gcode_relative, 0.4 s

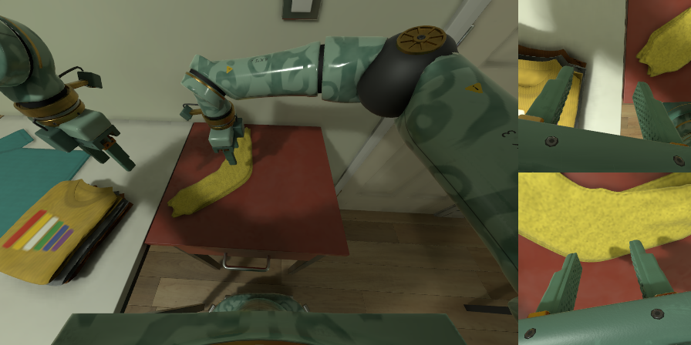R 529 74 856, 8 -10 -99, 100 -2 8, 49. L 435 315 935, 0 0 -100, -30 -95 0, 61. Base. Head 0 55. Camera 199 0 1228, 57 0 -82, 0 -100 0

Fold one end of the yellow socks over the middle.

T1 G91 G1 X-30.1 Y6.9 Z-3.6 A3.8 B2.5 C-22.1 S49.5
T2 G91 G1 X6.4 Y29.0 Z4.5 A0.1 B0.3 C9.9 S69.1
